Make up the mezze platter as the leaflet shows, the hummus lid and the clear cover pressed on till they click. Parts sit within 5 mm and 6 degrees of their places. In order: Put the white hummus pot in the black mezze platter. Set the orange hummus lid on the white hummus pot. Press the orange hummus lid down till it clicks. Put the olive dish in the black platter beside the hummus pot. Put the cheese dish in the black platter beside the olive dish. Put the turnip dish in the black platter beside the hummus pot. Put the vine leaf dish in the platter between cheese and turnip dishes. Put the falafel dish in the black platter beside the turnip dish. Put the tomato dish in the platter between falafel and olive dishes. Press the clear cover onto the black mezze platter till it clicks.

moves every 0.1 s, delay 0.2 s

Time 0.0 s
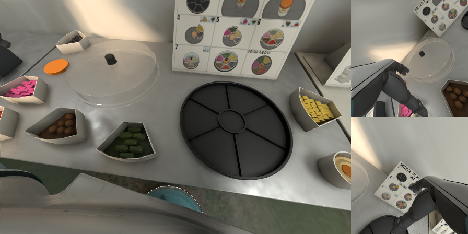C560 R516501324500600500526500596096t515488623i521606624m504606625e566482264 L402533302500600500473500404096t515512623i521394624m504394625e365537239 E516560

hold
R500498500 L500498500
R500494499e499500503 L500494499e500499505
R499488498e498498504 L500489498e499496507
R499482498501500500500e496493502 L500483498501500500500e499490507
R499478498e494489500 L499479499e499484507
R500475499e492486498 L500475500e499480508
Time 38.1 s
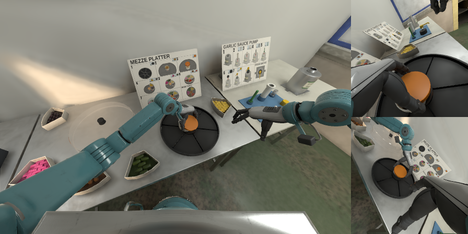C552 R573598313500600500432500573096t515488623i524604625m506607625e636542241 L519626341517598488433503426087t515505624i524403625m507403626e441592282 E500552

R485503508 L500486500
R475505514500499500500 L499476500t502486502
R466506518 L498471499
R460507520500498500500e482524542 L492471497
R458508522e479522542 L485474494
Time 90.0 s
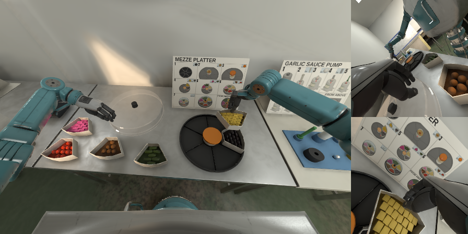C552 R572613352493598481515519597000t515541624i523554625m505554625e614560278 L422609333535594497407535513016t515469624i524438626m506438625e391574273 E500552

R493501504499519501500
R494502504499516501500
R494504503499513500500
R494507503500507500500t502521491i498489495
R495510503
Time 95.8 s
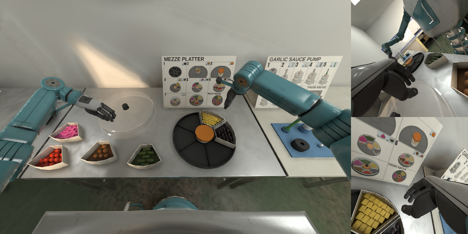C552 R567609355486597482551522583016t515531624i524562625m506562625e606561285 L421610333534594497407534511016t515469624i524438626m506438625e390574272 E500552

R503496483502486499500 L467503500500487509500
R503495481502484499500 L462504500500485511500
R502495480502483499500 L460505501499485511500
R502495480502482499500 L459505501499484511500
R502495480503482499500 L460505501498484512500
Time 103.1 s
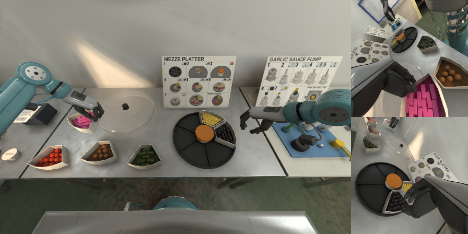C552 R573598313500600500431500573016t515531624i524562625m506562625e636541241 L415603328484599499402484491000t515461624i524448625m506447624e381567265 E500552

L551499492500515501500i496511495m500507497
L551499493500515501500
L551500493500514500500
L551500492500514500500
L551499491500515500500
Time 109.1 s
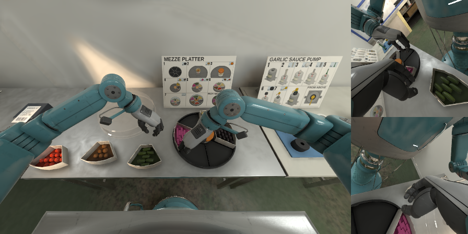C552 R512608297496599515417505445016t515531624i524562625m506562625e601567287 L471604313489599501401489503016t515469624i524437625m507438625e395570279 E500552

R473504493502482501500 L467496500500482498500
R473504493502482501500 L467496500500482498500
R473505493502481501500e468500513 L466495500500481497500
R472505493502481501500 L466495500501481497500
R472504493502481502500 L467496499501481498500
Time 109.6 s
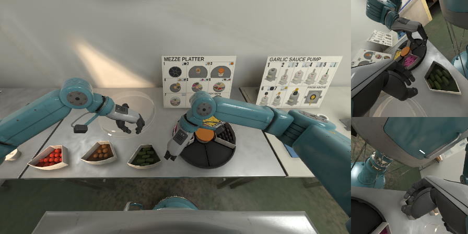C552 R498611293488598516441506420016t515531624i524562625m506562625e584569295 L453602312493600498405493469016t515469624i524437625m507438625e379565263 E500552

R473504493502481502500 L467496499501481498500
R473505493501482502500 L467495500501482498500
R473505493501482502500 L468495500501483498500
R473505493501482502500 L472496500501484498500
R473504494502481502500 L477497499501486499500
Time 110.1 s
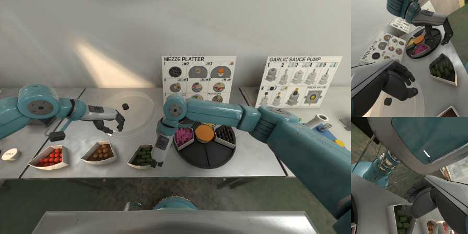C552 R483613289480597513471507404016t515531624i524562625m506562625e565569298 L436599312498600499421498439016t515469624i524437625m507438625e369552247 E500552

R474505494501481502500 L483498499501490499500
R477506494501483502500e467491501 L489499500501494499500
R481509495501486501500e474489501 L494499500
R485511497501490501500e480494499
R491513498500495501500 L500500500
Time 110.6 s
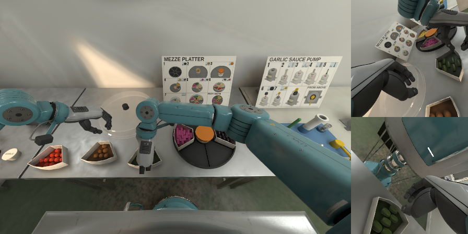C552 R470616286474596507503508400016t515531624i524562625m506562625e547566298 L428598312500600500432500427016t515469624i524437625m507438625e366544239 E500552

R496513499
R499508500
R500503500
hold
hold
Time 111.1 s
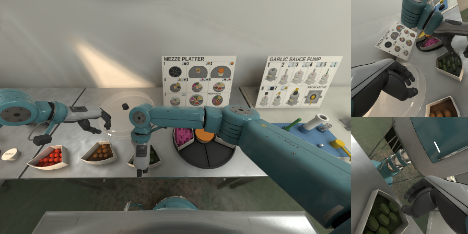C552 R467621285473596506507508401016t515531624i524562625m506562625e544568297 L428598312500600500432500427016t515469624i524437625m507438625e366544239 E500552

hold
R500507500
R499513501
R499517501
R500518500
R500516500
R500512500
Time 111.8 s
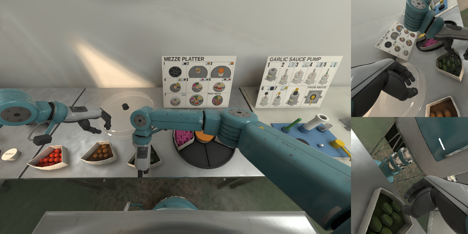C552 R467627285473596506507508401016t515531624i524562625m506562625e543571295 L428598312500600500432500427016t515469624i524437625m507438625e366544239 E500552

R500507500
hold
hold
hold
Rt500503500i500496500m500496500
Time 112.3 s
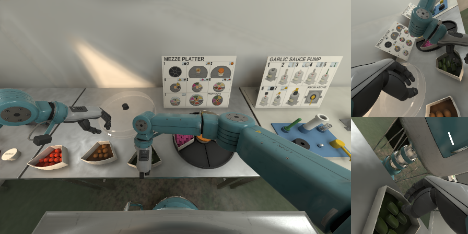C552 R467631285473596506507508401016t515531624i524562625m506562625e543572294 L428598312500600500432500427016t515469624i524437625m507438625e366544239 E500552

hold
Rt500503501i500495500
Rt500503501i500495500m500496501
Rt500503500i500495500m500496500
Rt500505500i500495500m500495500
Rt500505500i500495500m500495500
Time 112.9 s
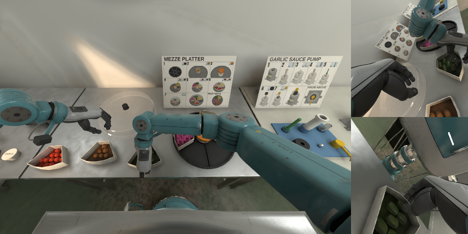C552 R467631285473596506507508401006t515535625i524556626m506556625e543572294 L428598312500600500432500427016t515469624i524437625m507438625e366544239 E500552

Rt500505500m500496500
R500497500t500501500i500498500m500500499
R500490500t501509497i499496498m500497498
R500482500t502517493i498492496m499494496
R500475500t503522491i497490495m499492496
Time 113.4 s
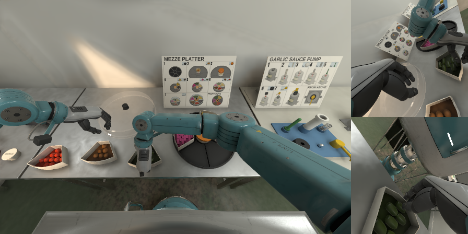C552 R467629285473596506507508401000t515538625i524552626m506553625e543572295 L428598312500600500432500427016t515469624i524437625m507438625e366544239 E500552

R500472500t502520491e502485507
R500472500t502521491i497489496m499491496e502484507
R500477499
R500484499
R500490500
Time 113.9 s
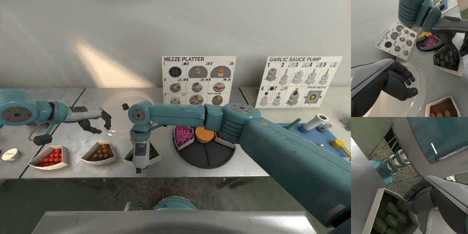C552 R467616285473596506507508401000t515540624i524552626m505551624e544565298 L428598312500600500432500427016t515469624i524437625m507438625e366544239 E500552

hold
hold
hold
R502500503501503500500
R504499507501507500500
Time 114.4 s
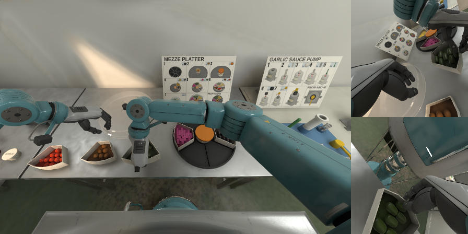C552 R467614285473596506507508401000t515539624i524552626m505551624e544564298 L428598312500600500432500427016t515469624i524437625m507438625e366544239 E500552

R508499511501513500500
R510499515501517500500
R512500517501518500500
R512500517501519500500m500493496
R512500517501519500500
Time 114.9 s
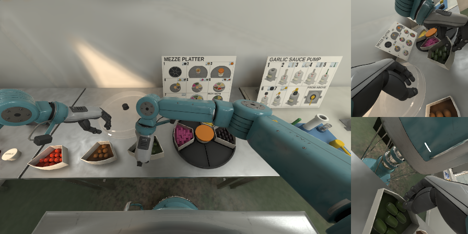C552 R471614292475596514484510402000t515539624i524552626m505551624e553565299 L428598312500600500432500427016t515469624i524437625m507438625e366544239 E500552

R512499517501519500500
R512499518501519500500e522497502
R511499517501519500500e521496501
R511499517501519500500e519497500
R511499517501519500500
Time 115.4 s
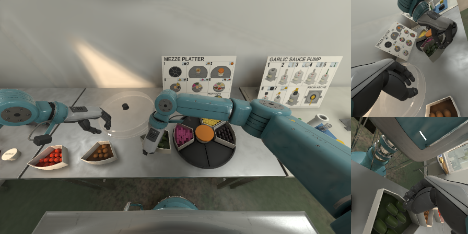C552 R478613301482596523451511414000t515540624i524552626m506551624e565565300 L428598312500600500432500427016t515469624i524437625m507438625e366544239 E500552

R512499518501519500500
R512499518501519499500
R511500517500519499500
R511500518500519500500
R511500518501519499500
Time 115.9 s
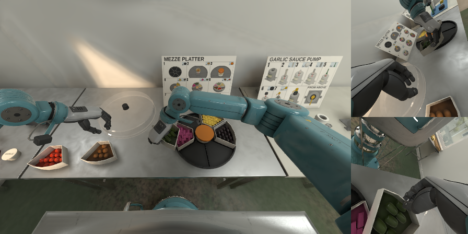C552 R484613311492596528424512436000t515540624i524552626m506551624e573564299 L428598312500600500432500427016t515469624i524437625m507438625e366544239 E500552

R511499518501519499500i496489495m500493497
R511499518501519499500
R512499518501519499500
R512499518501519499500
R511499518501519499500
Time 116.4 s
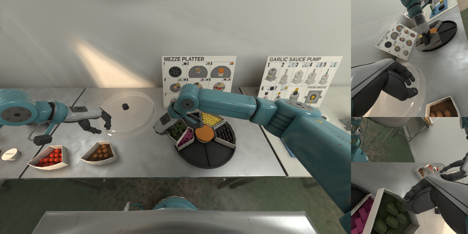C552 R491613321504595530407514467000t515540624i522552626m506551625e579563298 L428598312500600500432500427016t515469624i524437625m507438625e366544239 E500552

R511500518500519499500
R511500518500519499500e505497500
R511499518500519499500e504496500
R511499518501519499500e502498500
R511499519501519499500e501499500
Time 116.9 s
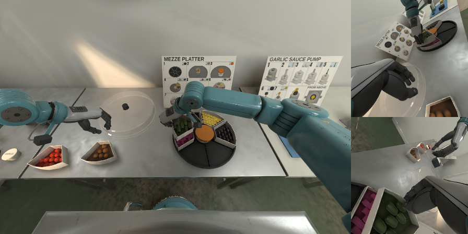C552 R497613330515595526401515501000t515540624i522552626m506551625e581562298 L428598312500600500432500427016t515469624i524437625m507438625e366544239 E500552

R511499519500519499500
R511499519500519499500
R511499518500519499500
R512499519500519499500t501521491m500494497
R512499519500519499500
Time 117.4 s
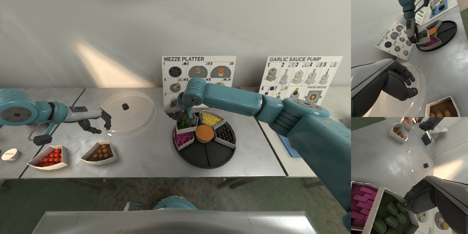C552 R503613340525595519408517536000t515540624i522552626m506551625e581562298 L428598312500600500432500427016t515469624i524437625m507438625e366544239 E500552

R512499519500519499500
R511499519500519499500
R511499519500519499500
R511500519500519499500
R512500518500519499500
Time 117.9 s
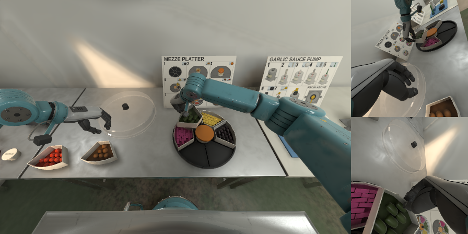C552 R510613350531595508426518565000t514540624i522552625m507552625e578562299 L428598312500600500432500427016t515469624i524437625m507438625e366544239 E500552

R510501516500518500500
R508503513500515500500
R507505510500512499500
R505508507500507499500e495499501
R504510505
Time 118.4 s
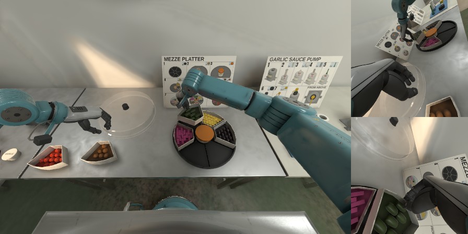C552 R515614358533595498449519584000t514540624i522552625m507552625e574562300 L428598312500600500432500427016t515469624i524437625m507438625e366544239 E500552

R502507503
hold
hold
hold
R499505499501500501500
R499511498
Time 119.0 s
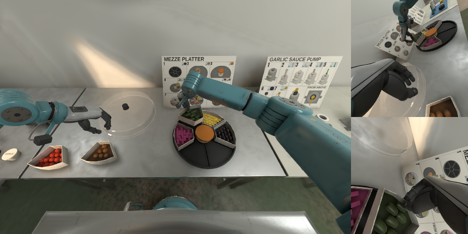C552 R516617359533594498451519585000t514540624i522552625m507552625e573563300 L428598312500600500432500427016t515469624i524437625m507438625e366544239 E500552

R499518498501500500500
R500521499
R499520500
R499517501
R499513501
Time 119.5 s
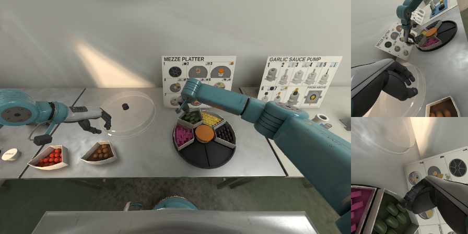C552 R516625359532595499451518585000t514540624i522552625m507552625e572567298 L428598312500600500432500427016t515469624i524437625m507438625e366544239 E500552

R499510501
R500506501
hold
hold
Rt501511496i500495498m499496498 L498509499499503501500
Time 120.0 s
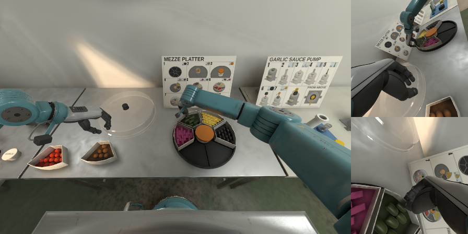C552 R515631359532595499451517585000t514540624i522552625m507552625e571569298 L428598312500600500432500427016t515469624i524437625m507438625e366544239 E500552

Rt500499500i500499500m500499500 L495519496498506502500
Ri500501500m500501500 L492530494498510502500
R500499500t500499500i499502500m500502500 L491537493498513502500
R500492500t500499500i500503500m500503500 L492537493498512502500
R500481500t500498500i500503500m500503500 L494532495499509502500
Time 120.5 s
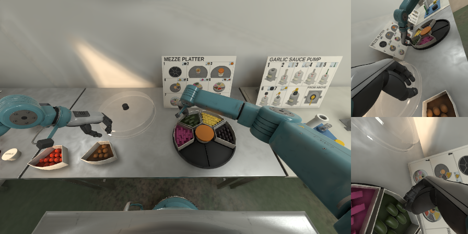C552 R515630359532595499451518585000t514537624i522553626m507553625e571569298 L426607310498600498424497435016t515469624i524437625m507438625e366547240 E500552

R500466500t501492500i500508500m500508500 L497524497
R502457498500500501500t501494500i501507500e511479507 L498517498
R512459490500499502500t501496500i501506500 L499509499
R525468480500497504500 L500503500
R535479473499496506500
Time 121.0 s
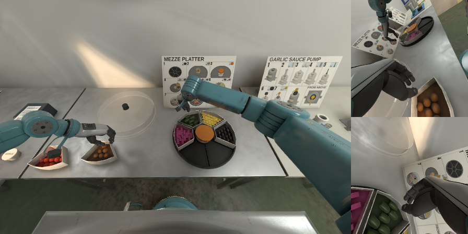C552 R516615358531595500451517585015t515531624i523561626m507561625e577562299 L423621308495600497418494443016t515469624i524437625m507438625e367551240 E500552

R540487469499496506500
R542491467499496506500
R542492466499496507500
R542492466499496507500
R542492466499496507500
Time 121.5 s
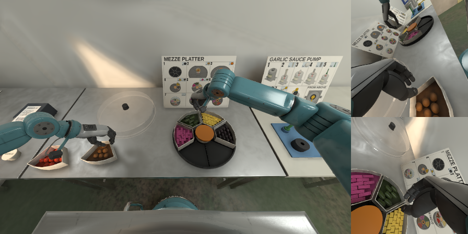C552 R535606343521598502443511582016t515531624i523562626m507562625e605560286 L423621308495600497418494443016t515469624i524437625m507438625e367551240 E500552

R542492467499496506500e545482454
R542492467498495506500
R541491467498495507500
R540492468499496507500
R535493472499497506500
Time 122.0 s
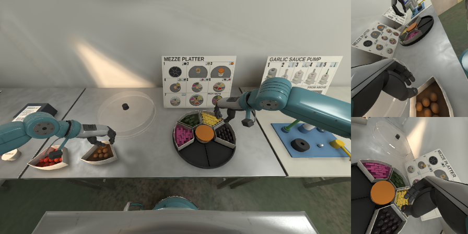C552 R557601326509600501436505576016t515531624i523562626m507562625e628551261 L423621308495600497418494443016t515469624i524437625m507438625e367551240 E500552

R529494478499497504500
R521496484498498503500 L500500500
R515497489499499502500
R508499495
hold
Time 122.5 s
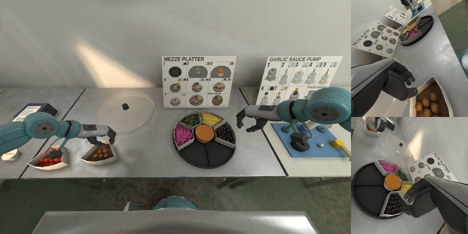C552 R572598314501600500432500573016t515531624i523562626m507562625e636541242 L423621308495600497418494443016t515469624i524437625m507438625e367551240 E500552

R500500500499500500500
hold
hold
L500507500
L500514501
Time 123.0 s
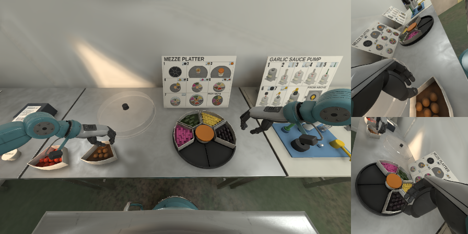C552 R573598313500600500432500573016t515531624i523562626m507562625e636541241 L423621308495600497418494443016t515469624i524437625m507438625e367551240 E500552

L500518501
L500518500
L499516499
L499512500
L500507500
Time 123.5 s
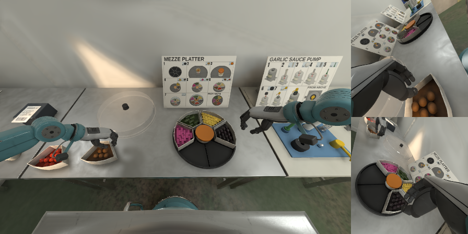C552 R573598313500600500432500573016t515531624i523562626m507562625e636541241 L423629308495600497418494443016t515469624i524437625m507438625e368555241 E500552

hold
L500500500
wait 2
Lt500495500i500504500m500505500
hold
Li500504500m500505500
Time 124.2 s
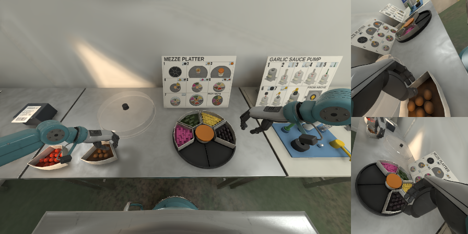C552 R573598313500600500432500573016t515531624i523562626m507562625e636541241 L423631308495600497418494443016t515469624i524438625m507438625e369556241 E500552

Lt500496500i500505500m500505500
Lt500496500m500505500
Lt500496500i500505500m500506500
Lt500496500i500505500m500501500
Lt500499500m500502499
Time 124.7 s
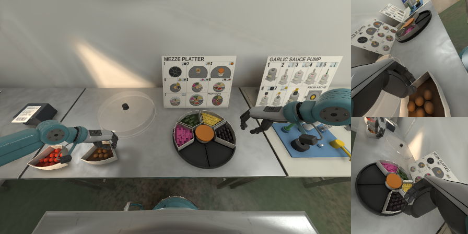C552 R573598313500600500432500573016t515531624i523562626m507562625e636541241 L423631308495600497418494443002t515462624i524444625m507446626e369556241 E500552

Lt501492497i499502498m499505497
Lt502484494i498505497m499509496
Lt502478491i497508496m499511495
Lt502480492
L500496500
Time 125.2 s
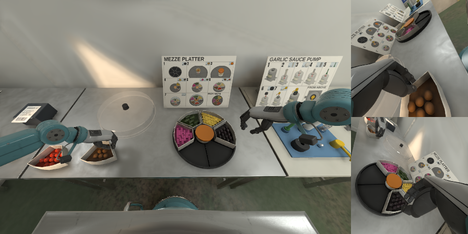C552 R573598313500600500432500573016t515531624i523562626m507562625e636541241 L423631308495600497418494443000t515460624i524447625m507447625e369556241 E500552

L500490500
L500481500
L501474500
L500471500
L500473500
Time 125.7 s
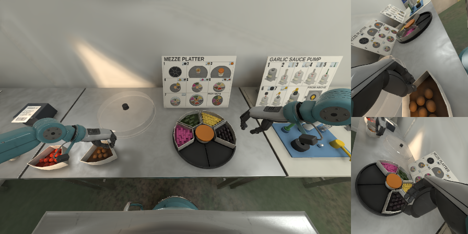C552 R573598313500600500432500573016t515531624i523562626m507562625e636541241 L423626308495600497418495443000t516461624i523447625m508448625e368553241 E500552

L500478500
L500484500
L500490500
L500495500
hold
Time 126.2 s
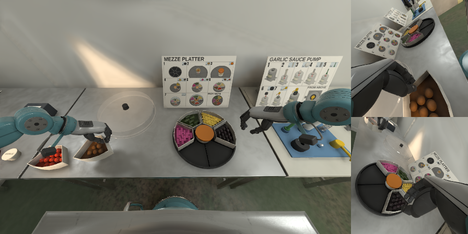C552 R573598313500600500432500573016t515531624i523562626m507562625e636541241 L423614308495600497418494443000t516461624i523447625m508448625e366548240 E500552

hold
hold
L509500500499502501500
L520500499499503501500t501479491i499508497m497510494
L532499498499505501500e506518516
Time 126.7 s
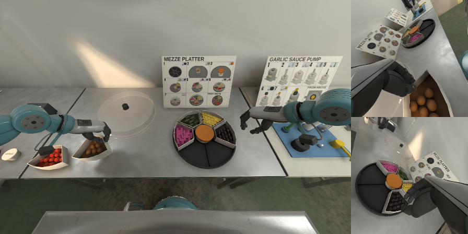C552 R573598313500600500432500573016t515531624i523562626m507562625e636541241 L423614308495600497418494443000t516461624i523447625m508448625e367549240 E500552

L541499498500507501500
L546499498500508501500m500509496
L549499497499508502500
L549499497499507502500
L549499498500507501500
